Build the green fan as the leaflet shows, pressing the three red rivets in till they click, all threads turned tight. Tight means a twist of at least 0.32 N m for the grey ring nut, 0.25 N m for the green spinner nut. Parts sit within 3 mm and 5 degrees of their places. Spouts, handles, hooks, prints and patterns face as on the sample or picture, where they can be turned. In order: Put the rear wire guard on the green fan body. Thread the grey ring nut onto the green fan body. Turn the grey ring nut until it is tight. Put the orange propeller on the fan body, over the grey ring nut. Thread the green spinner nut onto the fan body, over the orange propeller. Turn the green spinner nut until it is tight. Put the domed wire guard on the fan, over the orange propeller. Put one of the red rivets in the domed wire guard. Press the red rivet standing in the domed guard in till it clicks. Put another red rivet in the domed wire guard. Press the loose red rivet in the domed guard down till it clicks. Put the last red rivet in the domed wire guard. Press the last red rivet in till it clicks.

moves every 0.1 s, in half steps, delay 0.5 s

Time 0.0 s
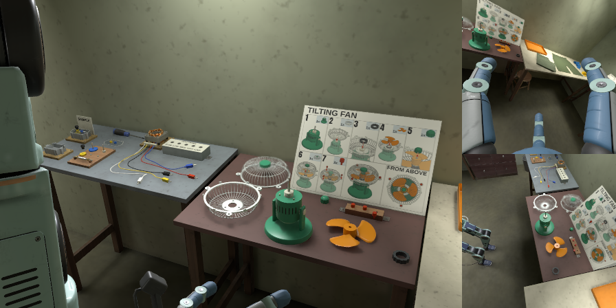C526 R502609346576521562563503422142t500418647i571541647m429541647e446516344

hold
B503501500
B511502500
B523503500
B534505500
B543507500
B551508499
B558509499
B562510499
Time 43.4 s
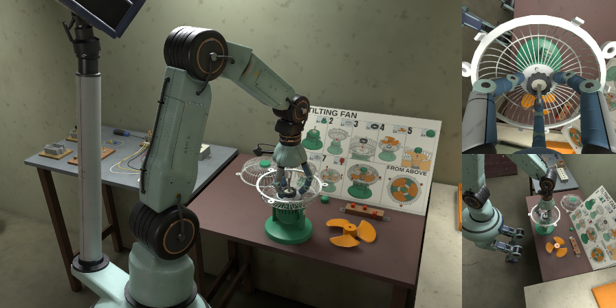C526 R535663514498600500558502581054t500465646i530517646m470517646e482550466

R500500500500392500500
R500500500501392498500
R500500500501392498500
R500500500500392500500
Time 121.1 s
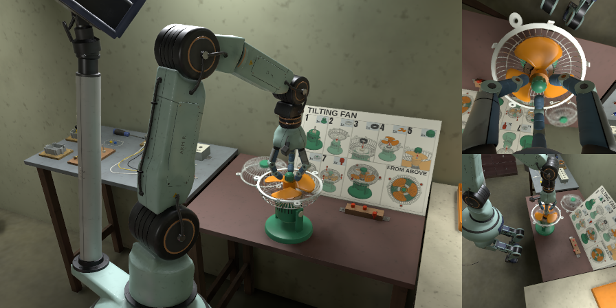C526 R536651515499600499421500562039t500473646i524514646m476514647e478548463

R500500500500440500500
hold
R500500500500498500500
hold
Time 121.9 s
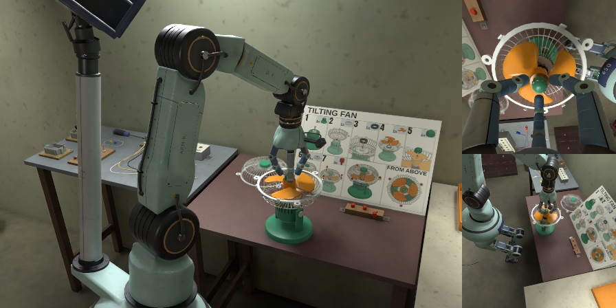C526 R536651515498600499411498454039t500473646i524514646m476514647e478548463

Rt500499500i501500500m505498500
Rt500501499i499499499m501500499
Rt500505498i494496497m504497497
Rt500507498i492495497m505497497
R502500501500506500500t500507498i491495497m507496497
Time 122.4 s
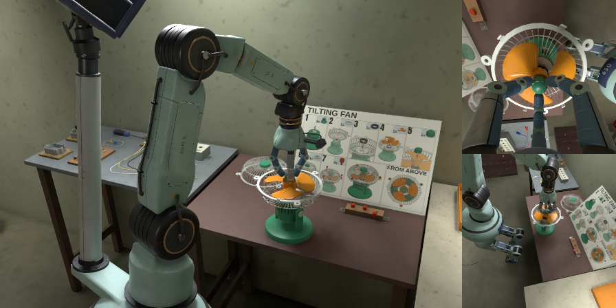C526 R536651515498600499411498454026t500480647i518511647m480511647e478548463

R500500500500542500500
R500500500500580500500i491494496m507495497
R500500500500598500500i491495496
R500500500500602500500t500507497i490495495m508494496
R500500500500602500500t500508496i488494494m509494495
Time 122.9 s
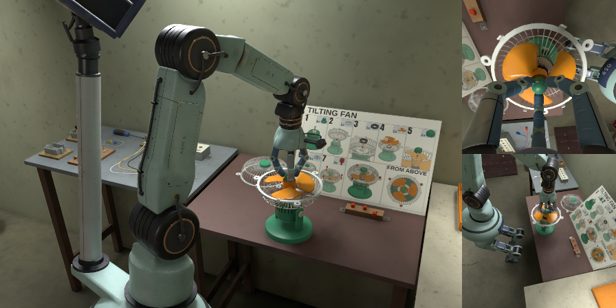C526 R536651515498600499411498455024t500481646i517510646m482510646e478548463

R499500502500600500500t500509496i487493494m510493495
R499500502500602500500
R502498501500602500500i487494494
R502498501500600500500m509493496
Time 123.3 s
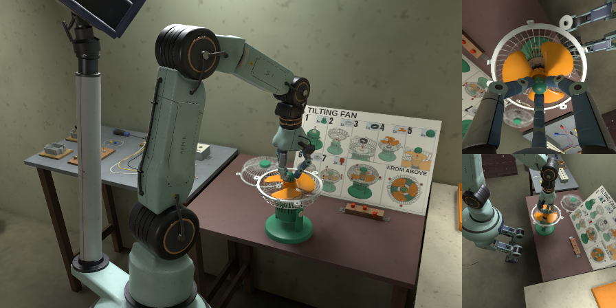C526 R536651515498600499401499513023t500481646i517510646m483510646e478548463

R500500500500600500500
R500500500500598500500
R502498501500598500500
R501500503500600500500
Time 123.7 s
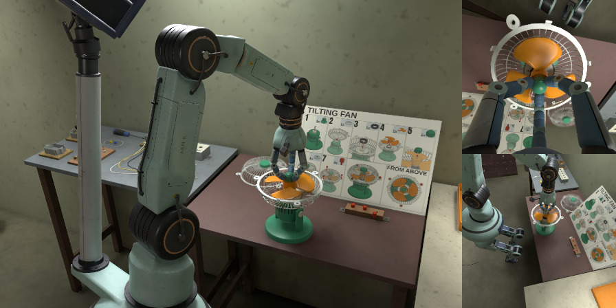C526 R536651515498600499438500578023t500481646i517509646m483510646e478548463

R502500501500602500500
R500498500501600498500
R500500500501602498500
R502500501500600500500
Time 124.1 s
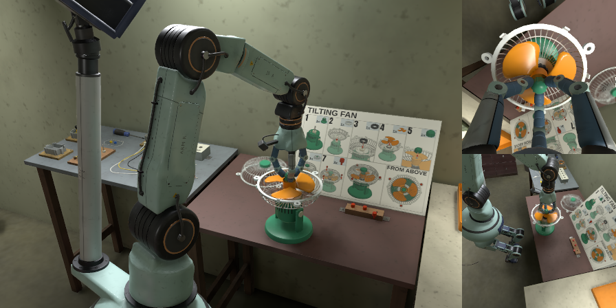C526 R536651515498600499508501600023t500481646i517509646m484510646e478548463

R502498501500598500500
R502498501500598500500
R500500500500602500500
R500500500500602500500
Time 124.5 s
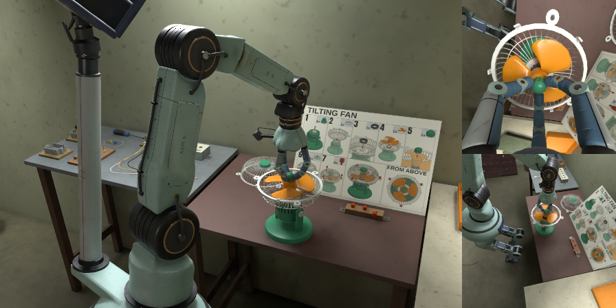C526 R536651515499600499576502565023t500481646i517509646m483510646e478548463

R502498501500592500500
R502498501500558500500
hold
hold
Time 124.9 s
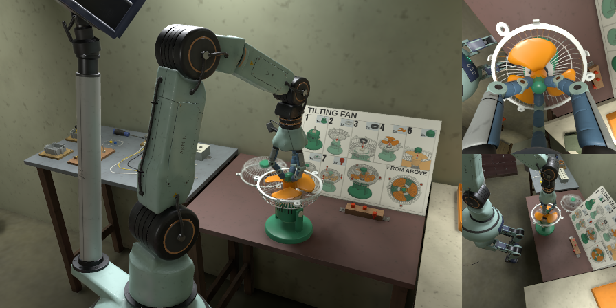C526 R536651515498600499600502495023t500481646i517509646m483509646e478548463

R500498500501500498500
hold
hold
Rt501507497i491497496m505495497
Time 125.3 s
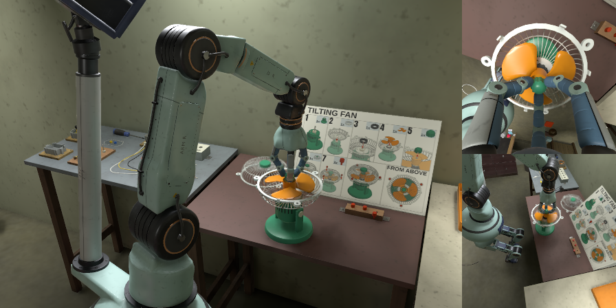C526 R536651515498600499583501444023t500481646i517509646m483509646e478548463

hold
R500498500500524500500
R500500500500568500500
R500500500500598500500
R500498500500608500500m507495496
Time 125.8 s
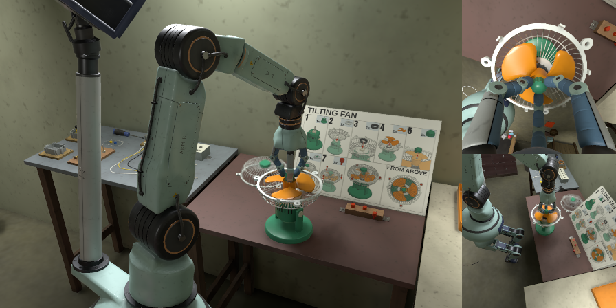C526 R536651515499600499583501444023t500481646i517509646m483509646e478548463

R500498500500610500500t501508496i490495495m509494495
R500498500500606500500t501509496i489494495m510494495
R500498500500606500500i489493494m511493495
R500498500500608500500
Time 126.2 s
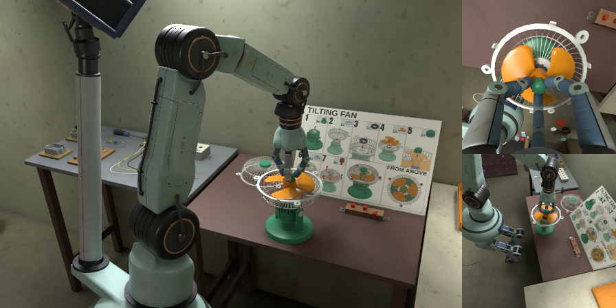C526 R536651515499600499567500426023t500481646i516510646m482509646e478548463

R500498500500582500500i488493494
R500498500500538500500i488494494m510493495
Rt501508497i490495495m508494496
Rt501506497i492496496m506495496
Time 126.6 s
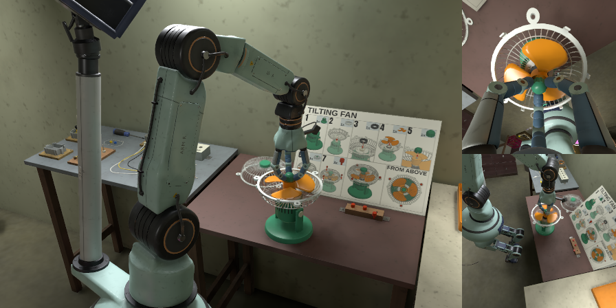C526 R536651515498600499491499400023t500481646i516510646m482509646e478548463

hold
Rt500503498i496498498m503497498
Rt500501500i499500500m501500500
Rt500498500i502501500m498501500
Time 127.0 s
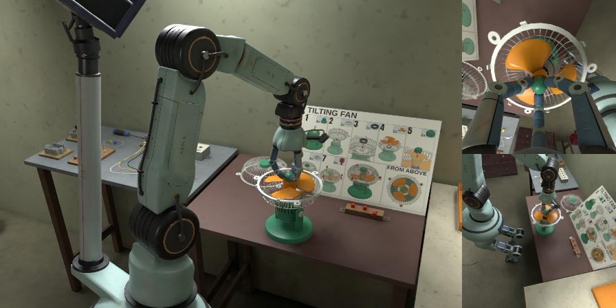C526 R536651515498600499438498422023t500481646i517510646m483510646e478548463

Rt500496500i503502500m497502500
Rt500493500i506503500m494503500
Ri505503500m496503500
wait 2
R500500500500478500500
R498502499500436500500
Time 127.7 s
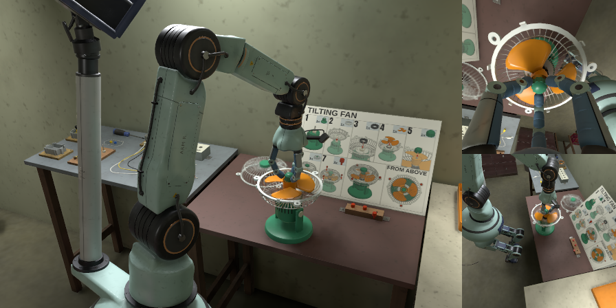C526 R536651515498600499438498422028t500479646i519511647m481511646e478548463

R498502499500406500500
R500500500500400500500
R500500500500396500500
R500500500500398500500
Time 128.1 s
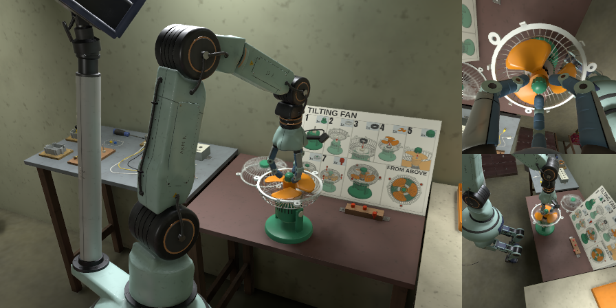C526 R536651515498600499438498422038t500473646i524514647m477514646e478548463

R500500500500398500500
R500500500500398500500
R500500500500396500500
R500500500500398500500
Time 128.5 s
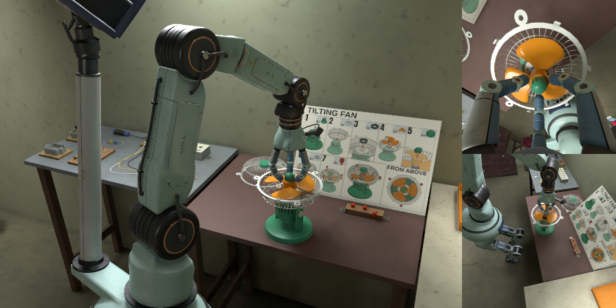C526 R536651515498600499495499400039t500473646i524514647m477514646e478548463

R500500500500398500500
R500500500500398500500
R500500500499398502500
R500500500499396502500
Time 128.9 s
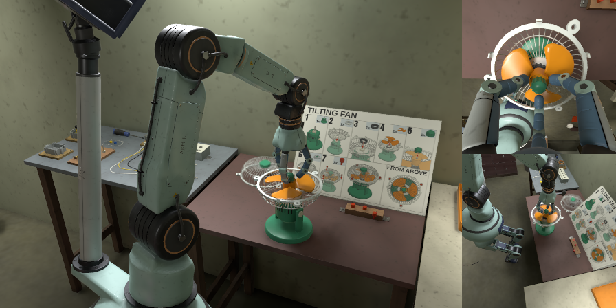C526 R536651515499600499558500419039t500473646i524514647m477514646e478548463

R500500500500398500500
R500500500500398500500
R500500500500398500500
R500500500500396500500
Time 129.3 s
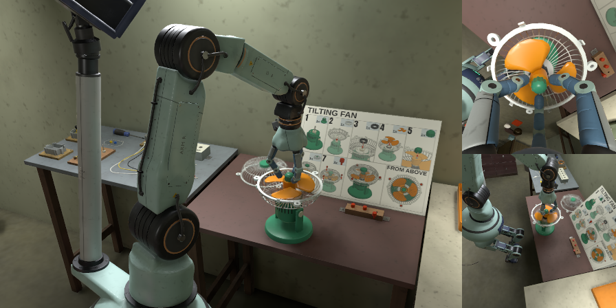C526 R536651515499600499600501493039t500473646i524514647m477514646e478548463

R500500500500396500500
R500500500500396500500
R500500500500398500500
R500500500500400500500
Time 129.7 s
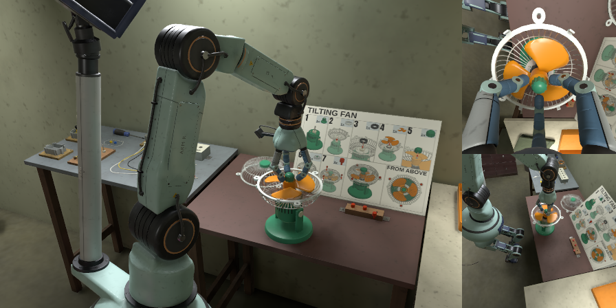C526 R535651515499600499576502565039t500473646i524514647m477514646e478548463

R500500500500398500500
R500500500500400500500
R500500500500398500500
R500500500500398500500
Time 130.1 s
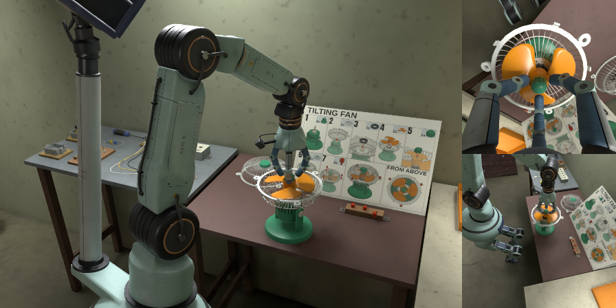C526 R536651515499600499506501600039t500473646i524514647m477514646e478548463

R500500500500398500500
R500500500500398500500
R500500500500396500500
R500500500500398500500
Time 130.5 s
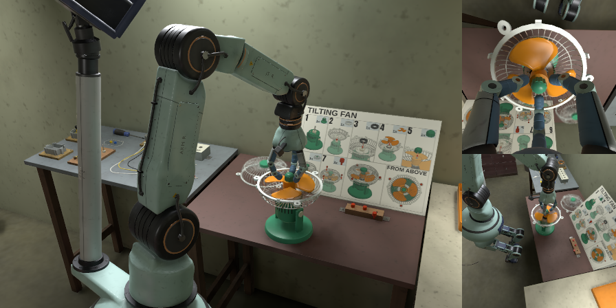C526 R536651515498600499434499575039t500473646i524514647m477514646e478548463

R500500500500422500500
R500500500500464500500
hold
hold
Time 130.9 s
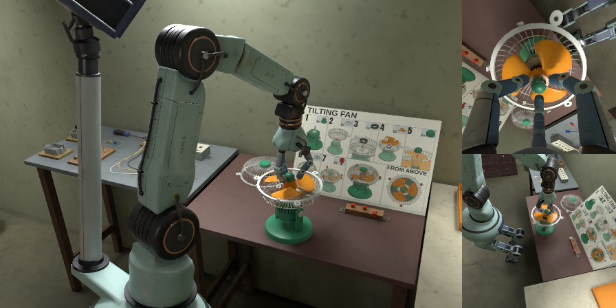C526 R536651515498600499400498507039t500473646i524514647m477514646e478548463

hold
hold
R500502500
hold
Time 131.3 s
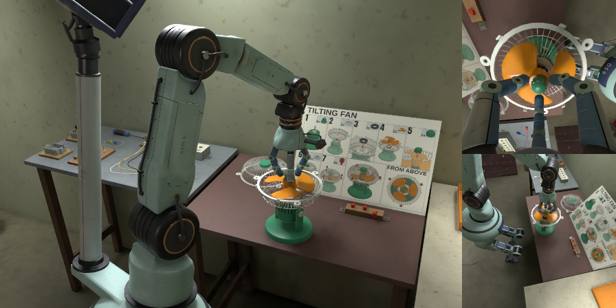C526 R536651515498600499411498454039t500473646i524514647m477514646e478548463

R500502500
hold
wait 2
Rt500510500i491495500m508495500
R502498501t500503499i496497498m504498499
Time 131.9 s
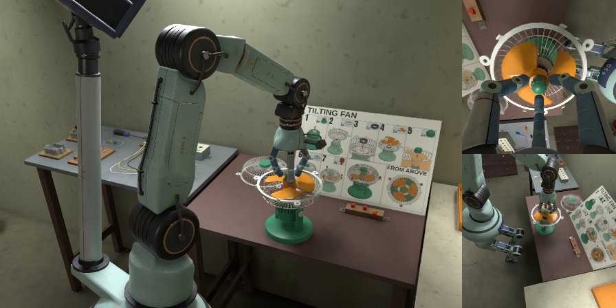C526 R536652515498600499411498454039t500473646i524514647m477514646e478548463

Rt500503500i497498500m503498500
Rt500504500i496498500m504498500
Rt500503501i497499501m503498501
Rt500504500i496498500m504498500
Rt500501499i497498498m503498498
R500500500500508500500t500505497i492495496m508495496
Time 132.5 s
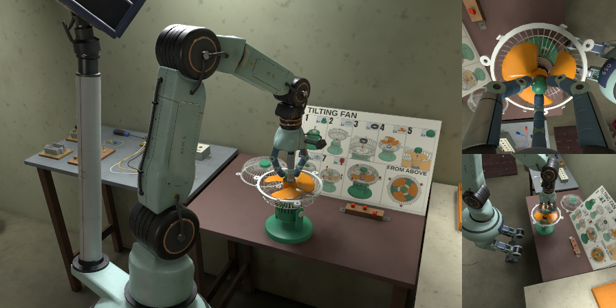C526 R536651515498600499411498454028t500478646i519511646m481511646e478548463

R500500500500546500500t500509495i488493493m512493493
R500500500500586500500t500509496
R500500500500602500500
R500498500500606500500i487496495m510493495
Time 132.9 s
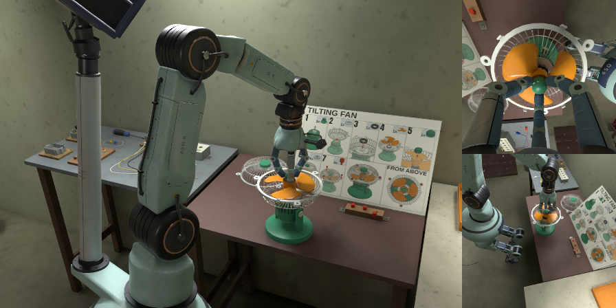C526 R536651515498600499411498454025t500480647i518510647m482511647e478548463

R500498500498608499500
R500498500498604499500m509492495
R500498500500560500500
R500500500500522500500
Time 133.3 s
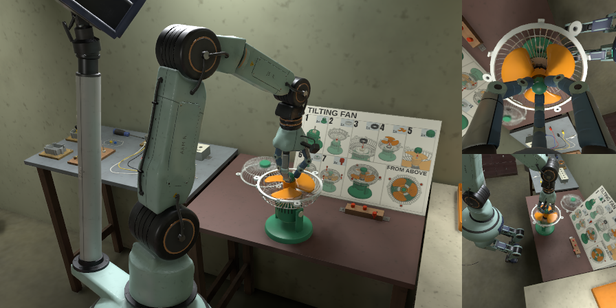C526 R536652515498600499400498497023t500481646i518508646m484511646e478548463

hold
hold
R502498501500546500500
R500498500500592500500
